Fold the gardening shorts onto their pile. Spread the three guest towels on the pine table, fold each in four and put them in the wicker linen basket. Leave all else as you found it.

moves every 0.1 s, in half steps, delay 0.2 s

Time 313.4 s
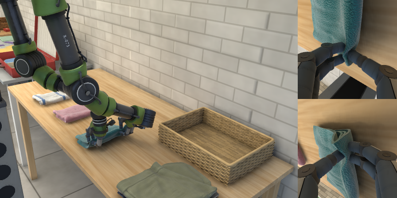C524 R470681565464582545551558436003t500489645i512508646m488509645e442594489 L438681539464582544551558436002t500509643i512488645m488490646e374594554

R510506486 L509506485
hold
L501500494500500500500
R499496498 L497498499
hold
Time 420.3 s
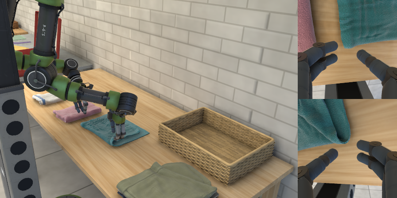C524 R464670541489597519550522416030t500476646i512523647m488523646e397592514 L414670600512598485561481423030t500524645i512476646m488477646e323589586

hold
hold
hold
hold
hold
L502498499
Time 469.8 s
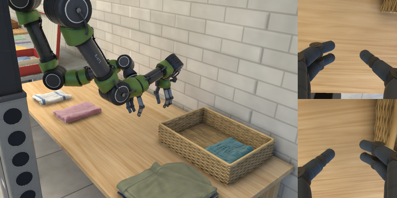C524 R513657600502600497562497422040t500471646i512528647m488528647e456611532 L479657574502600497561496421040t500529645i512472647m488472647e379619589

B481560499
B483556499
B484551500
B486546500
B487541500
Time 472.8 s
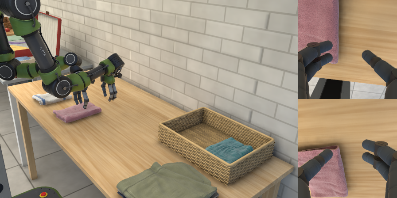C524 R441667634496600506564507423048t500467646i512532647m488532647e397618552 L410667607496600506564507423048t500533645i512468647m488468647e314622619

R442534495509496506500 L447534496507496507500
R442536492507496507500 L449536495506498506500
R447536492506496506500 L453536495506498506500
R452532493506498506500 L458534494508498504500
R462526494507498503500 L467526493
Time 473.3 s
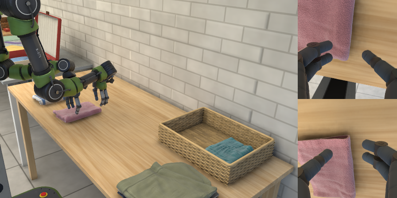C524 R429675633491599511565514425048t500467646i512532647m488532647e390621547 L399675607491599511565514425048t500533645i512468647m488468647e306622620

R471520495505498504500 L473520496505498504500
R481512496 L483512497
R491506497501500502500
R496500498
hold
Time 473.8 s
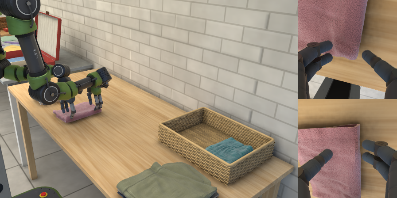C524 R422680633488598514566518427048t500467646i512532647m488532647e388621544 L393680606488598515565519427048t500533645i512468647m488468647e302622620

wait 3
R501496497 L502496499
hold
hold
L499498498
hold
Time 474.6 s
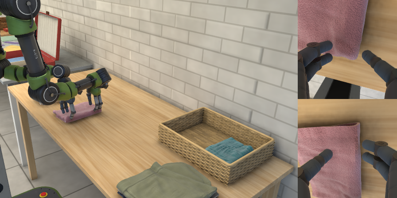C524 R422680632488598514565519427048t500467646i512532647m488532647e388621543 L393680606488598515565519427048t500533645i512468647m488468647e302622620

hold
R499504498 L499504498
R499510498 L499510498
R498516497503500501500 L501516497503500501500
R496520498 L501520497
R495522496 L501522497
R495524496503500501500 L499524496
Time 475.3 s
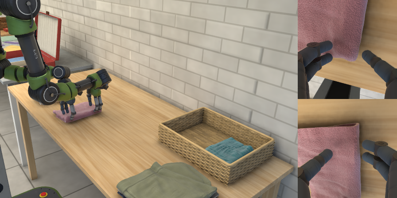C524 R423682632488598515565519427048t500467646i512532647m488532647e387621543 L393682606488598515565520427048t500533645i512468647m488468647e303622620

R495522496 L499522496
R496518498 L501518497503502501500
R498510497 L499510498
hold
L497500499500500500500
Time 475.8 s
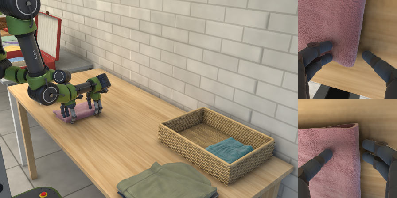C524 R422687632488598516565521427048t500467646i512532647m488532647e387621543 L394687605487598517565521427048t500533645i512468647m488468647e304622620

Rt500500499
hold
hold
Rt500501500
R497500499
L497502499
hold
R497502499 Lm500499500
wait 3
R497500499502500503500t500505500i500495500m500495500 L497502499501500502500t500496500i500505500m500505500
R497500499505500504500 L497502499502500503500
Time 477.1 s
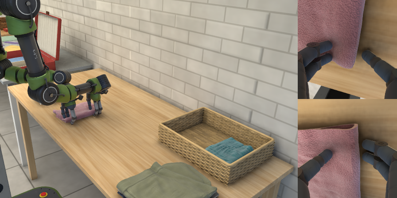C524 R422688632488598516565520427048t500467645i512532647m488532646e387621543 L394687605487598517565521427048t500533645i512468646m488468647e304622620

R497502499506500506500i500495500 L497502502505500504500t500496500
R498500501505500504500t500505500i500495500m500496500 L497502502505500504500t500496500i500505500m500505500
R500500500505500504500i500495500m500496500 L496502501506500506500t500496500i500505500m500505500
R498500501505500504500t500505500i500495500m500496500 L497502499506500506500t500496500i500505500m500505500
R497500499506500506500t500505500i500495500m500496500 L497502499506500506500t500496501i500505500m500505500
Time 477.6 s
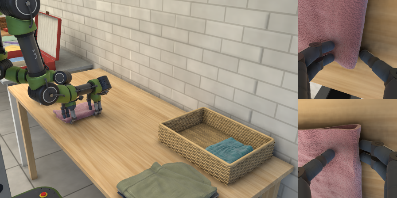C524 R422688632485597519565524428036t500472645i512525647m488526646e388621543 L393688605485597519564524427038t500527645i512472647m488473647e305622620

R497500499506500506500t500505500i500495500m500496501 L497502502505500504500t500496501i500505500m500505500
R497500499506500506500t500505500i500495500m500496501 L497502502505500504500t500496501i500505500m500505500
R497500499505500504500t500505500i500495500m500496501 L496502501505500504500t500495500i500506500m500506500
R497500499505500504500t500506500i500495500m500495500 L496502501506500506500t500495500i500506500m500506500
R498500501505500504500t500506500i500495500m500495500 L496502501506500506500t500495500i500506500m500506500
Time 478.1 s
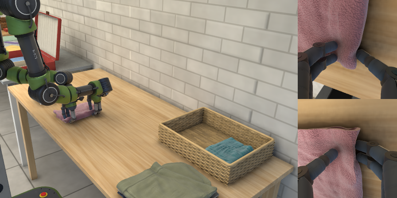C524 R421688632481596523564529429026t500476646i512519647m488521647e388621543 L393688605482596522564528428028t500522646i512476647m488477647e307622620

R498500501505500504500t500506500i500495500m500495500 L497502502506500506500t500495500i500507499m500507499
R498500501505500504500t500507499i500494500m500495500 Lt500495500i500507499m500507499
Rt500502499i500494500m500495500 L497502499502500503500t500494500i500507499m500507499
Ri500494500m500494500 Lt500494500i500507499m500507499
R499498498t500500499i500493499m500494499 Lt500494499i500507499m500507499
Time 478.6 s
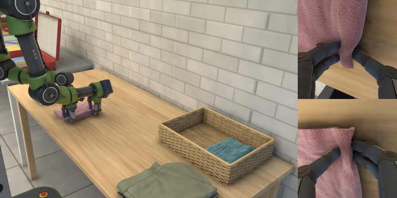C524 R421688632479594526562534430016t500481646i512514647m488515647e388621543 L393688606479594526563533430018t500516646i512481647m488481647e309622620

Ri500493499m500493499 Lt500494499i500504499m500503499
Ri500493499m500493499 Lt500498499m500504499
Ri500493499 Lt500489495i500511496m500512496
Rt500501499i500493499m500494499 Lt500480489i500519492m500520492
Ri500493499m500494500 Lt500474485i500524489m500525489
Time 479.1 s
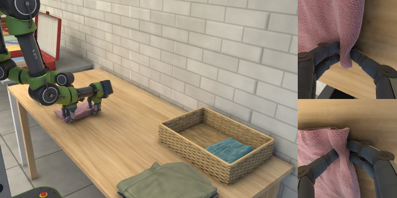C524 R421688632478594527562534430012t500479646i512507647m488508647e388621542 L393688606478594526562534430011t500511645i512483647m488482648e310622619

Rt500501500
Rt500501500m500495500
Rt500506498i500494497m500496498 Li500522491
Rt500518493i500487493m500489494 Lt500478487
Rt500527488i500480489m500482490
Rt500529487i500478488m500481489
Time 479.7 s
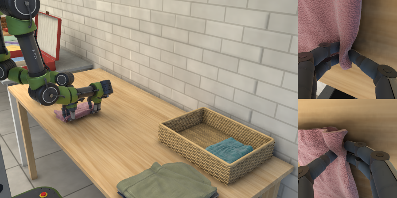C524 R421688632478594527562534430006t500479645i512501647m488502646e388621542 L393688606478594527562534430005t500507643i512485646m488485647e310622619

Ri500479488
hold
R500498500 L497500499
R498492501 L498494501499500498500
R497484502499500498500 L497486502498500497500
R497474502496500498500 L495476503495500496500
R495466503495500496500 L493468504494502494500
R494460506494500494500 L492462505492502496500
